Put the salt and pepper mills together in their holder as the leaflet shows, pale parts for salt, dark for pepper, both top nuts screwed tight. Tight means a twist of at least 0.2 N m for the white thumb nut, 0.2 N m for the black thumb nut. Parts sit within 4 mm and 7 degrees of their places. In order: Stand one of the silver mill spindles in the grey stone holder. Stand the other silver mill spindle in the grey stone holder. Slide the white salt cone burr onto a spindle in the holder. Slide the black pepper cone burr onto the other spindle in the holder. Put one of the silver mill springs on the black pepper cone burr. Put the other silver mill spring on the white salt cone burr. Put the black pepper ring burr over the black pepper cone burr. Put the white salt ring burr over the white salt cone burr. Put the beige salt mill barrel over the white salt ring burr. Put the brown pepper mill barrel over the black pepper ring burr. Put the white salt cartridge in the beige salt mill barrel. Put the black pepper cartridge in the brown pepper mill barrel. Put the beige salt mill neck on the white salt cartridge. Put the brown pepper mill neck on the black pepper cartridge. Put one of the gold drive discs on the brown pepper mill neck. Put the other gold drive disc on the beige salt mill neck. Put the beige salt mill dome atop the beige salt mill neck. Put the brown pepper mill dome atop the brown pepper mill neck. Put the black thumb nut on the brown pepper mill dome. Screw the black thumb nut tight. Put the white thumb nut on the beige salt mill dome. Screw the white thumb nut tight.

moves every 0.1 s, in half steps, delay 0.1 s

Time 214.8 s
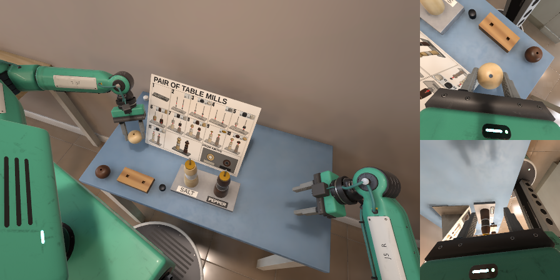C557 R574656298451587507485500401060e595626203 L438677362509587451402500482052e340621380

L574442447498500499500
L577442449
L578442452
L579442454
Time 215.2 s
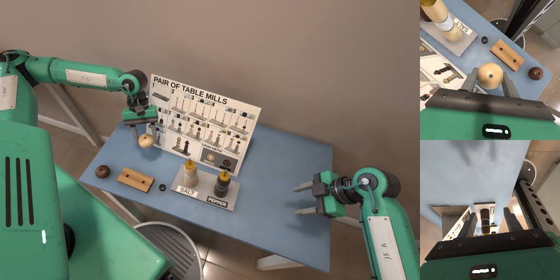C557 R574656298451587507485500401060e595626203 L456663350509587451402500482052e360616391

L579442456e595470527
L579442456
L578444458
L572450462
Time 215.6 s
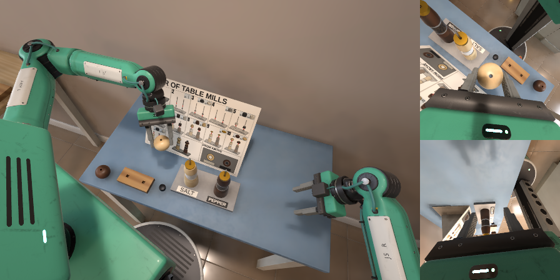C557 R574656298451587507485500401060e595626203 L471653342509587451402500482052e376611395

L554460472
L534474482
L515486491
hold
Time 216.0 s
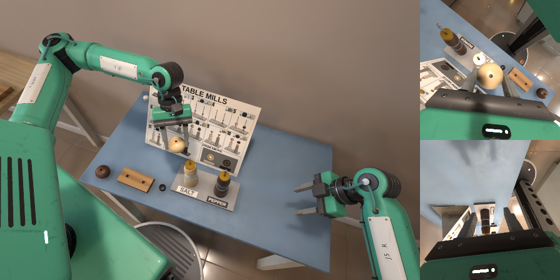C557 R574656298451587507485500401060e595626203 L483645336509587451402500482052e391607396

hold
hold
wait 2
L496500500
hold
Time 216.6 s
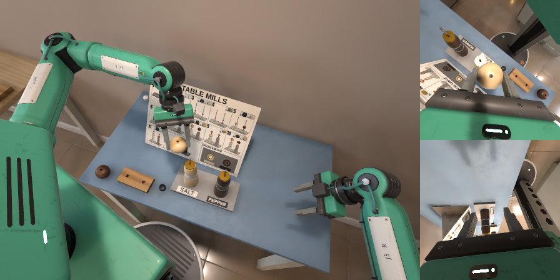C557 R574656298451587507485500401060e595626203 L484644336509587451402500482052e391607396

L496500500
hold
hold
L507498490e513492499
L521500478
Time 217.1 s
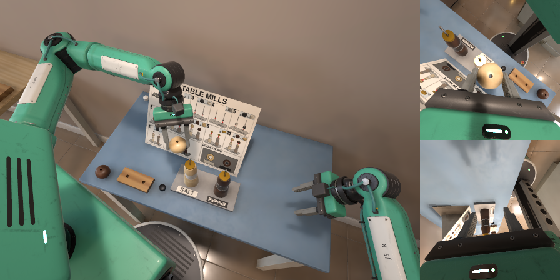C557 R574656298451587507485500401060e595626203 L484645336509587451402500482052e391607396

L537500466
L545502459
L535508465
L518514480498500499500
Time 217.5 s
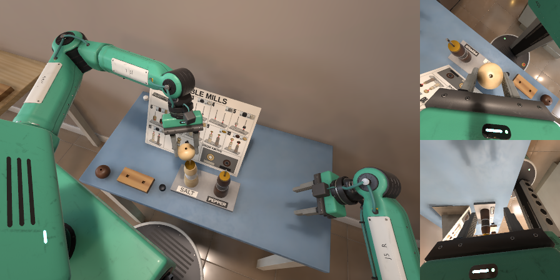C557 R574656298451587507485500401060e595626203 L492645329509587451402500482052e401605396

L503516493
L498514499
L496508500
hold
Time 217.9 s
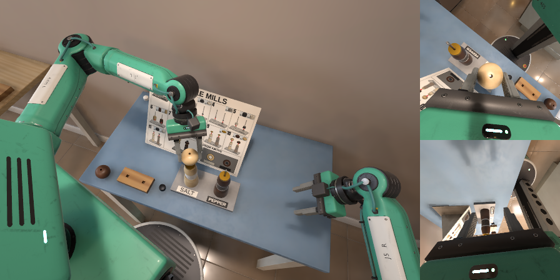C557 R574656298451587507485500401060e595626203 L493649327509586450402500482052e404607396

hold
hold
L497508501
L497520501
L496532498
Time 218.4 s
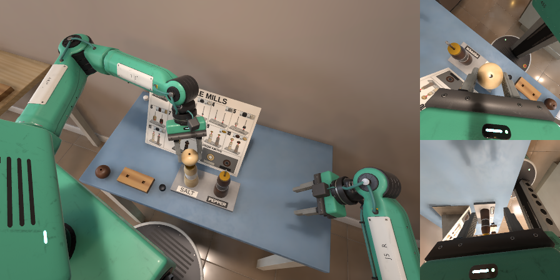C557 R574656298451587507485500401060e595626203 L493649327509586451402500482052e404608396

L496536498e502514501
L498530499
L498520499
hold
